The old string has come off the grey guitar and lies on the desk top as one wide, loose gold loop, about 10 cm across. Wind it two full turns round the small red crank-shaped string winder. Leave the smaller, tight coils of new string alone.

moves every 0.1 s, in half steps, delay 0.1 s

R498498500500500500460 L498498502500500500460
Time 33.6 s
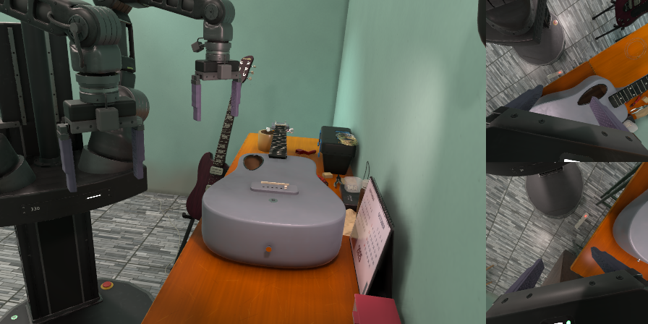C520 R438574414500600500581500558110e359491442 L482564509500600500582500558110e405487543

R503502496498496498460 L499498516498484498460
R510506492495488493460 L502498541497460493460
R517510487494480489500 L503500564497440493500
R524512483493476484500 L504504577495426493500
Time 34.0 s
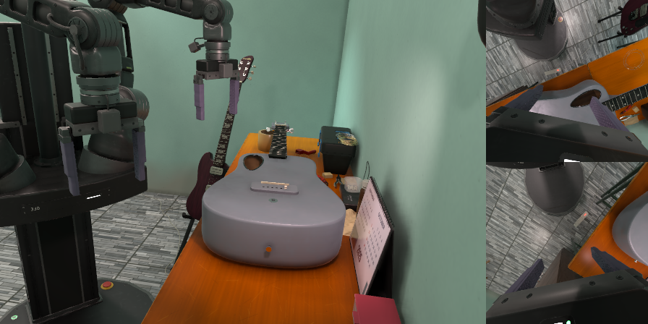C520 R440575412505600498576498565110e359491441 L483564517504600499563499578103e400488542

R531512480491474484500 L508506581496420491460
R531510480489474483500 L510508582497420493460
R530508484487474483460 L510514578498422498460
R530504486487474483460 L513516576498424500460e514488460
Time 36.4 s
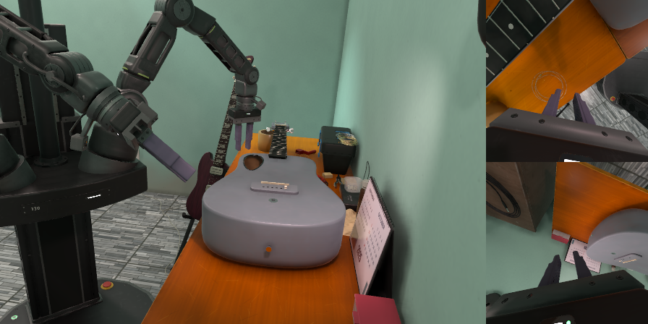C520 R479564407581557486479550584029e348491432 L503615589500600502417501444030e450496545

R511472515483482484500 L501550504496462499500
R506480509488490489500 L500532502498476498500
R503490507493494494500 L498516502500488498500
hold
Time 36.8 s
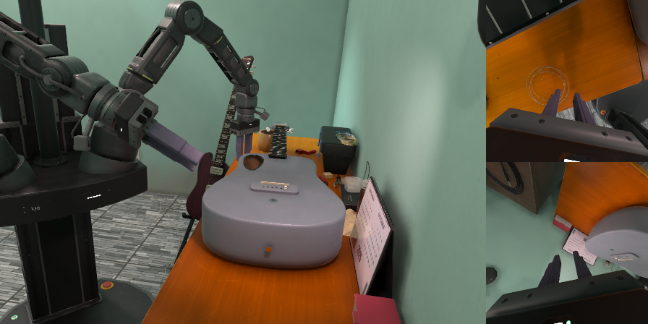C520 R481559409586549489476560576029e346492430 L503623589500600500431500428030e455499548

L498498498500500500500
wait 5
R496498499
L498496500
R496498499
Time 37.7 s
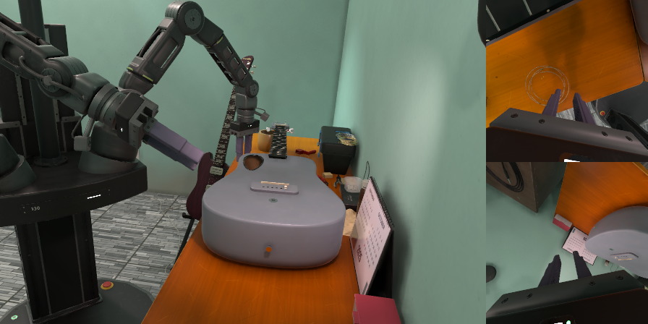C520 R481560409587549489476560576029e346492430 L503623589500600500431500428030e455499548

hold
hold
L498500502
L500504502500498500500
L500508500
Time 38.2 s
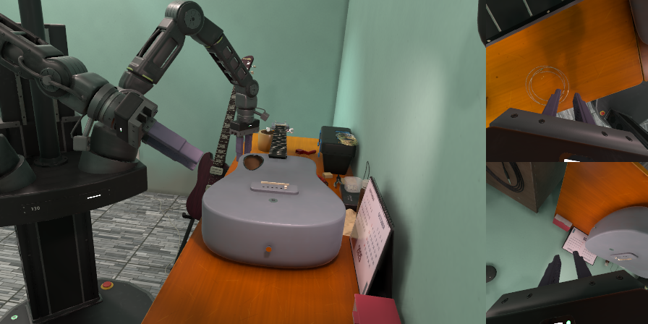C520 R481559409586549489476560576029e345492430 L503623589500600500431500428030e455500548

L502508500
L502508500500498500500
L502508502
L502508502500498498500
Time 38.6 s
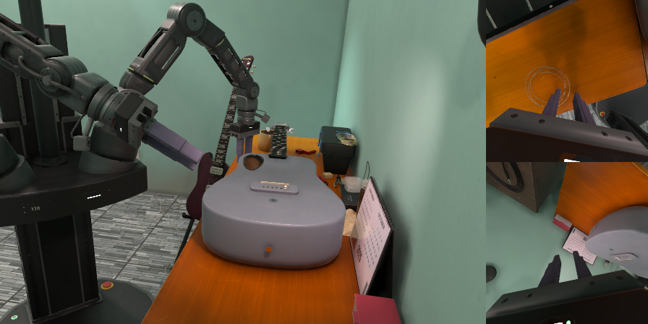C520 R481559409587549489476560576029e345492430 L504625589499600500432500427030e457501549

L504508503500498498500
L502508500
L500508500
L498506500
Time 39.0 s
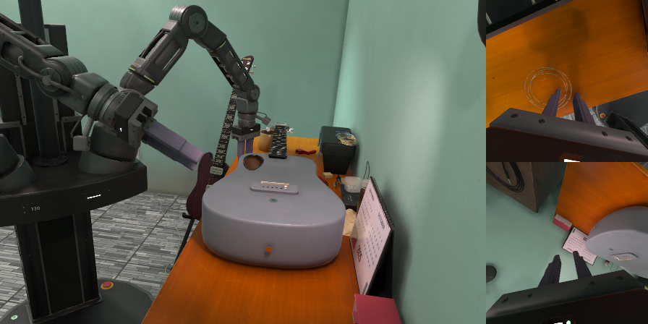C520 R481560409586549489476560576029e345492430 L505628590500600500433500426030e458502549

L498504500
L498504500
L498504500
L498504500
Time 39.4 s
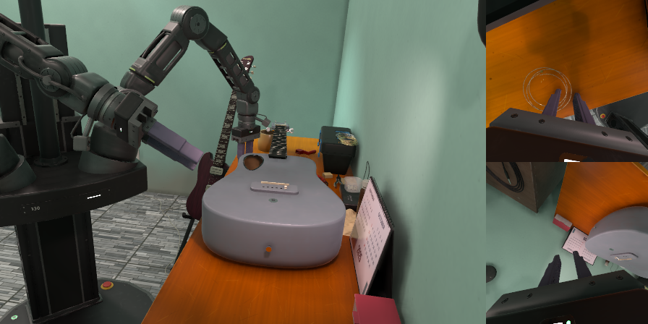C520 R481559409587549489476560576029e345492430 L505629590500600500433500426030e458502550

L498506500
L498498500
hold
hold
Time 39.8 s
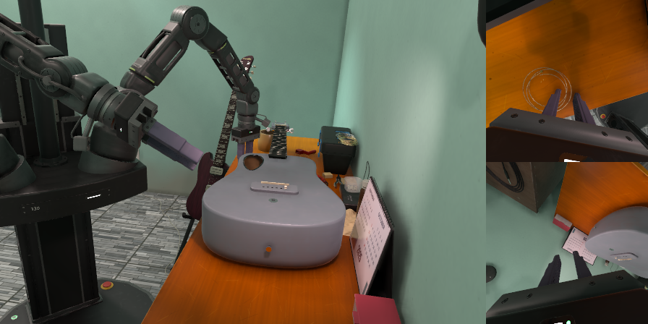C520 R481560409587549489476560576029e346492430 L505629590500600500433500426030e458502550

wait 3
L498500500500500500477
hold
L498502500
hold
hold
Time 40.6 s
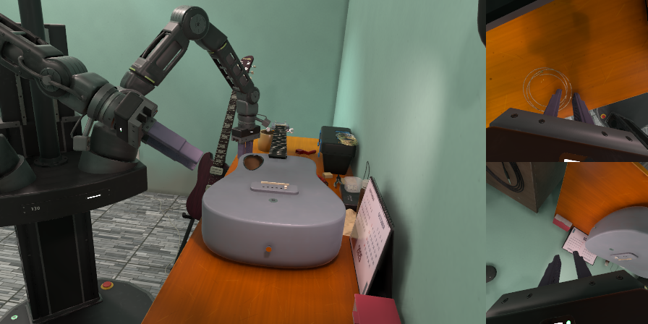C520 R481559409587549489476560576029e345492430 L505629590500600500433501426018e458502550

L496502499500502500500
L491502504500516500500
L485502511500532502500
L481502521500546502500
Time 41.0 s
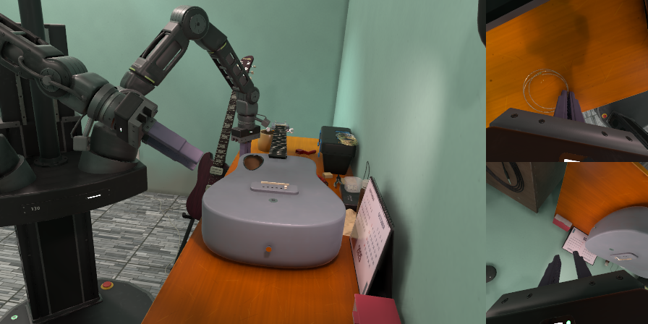C520 R481560409586549489476560576029e345492430 L505629590501600500427500432004e458502550

L478502526500554500500
L477502530500556500500
L479502532500556500500
L482502535500556500500
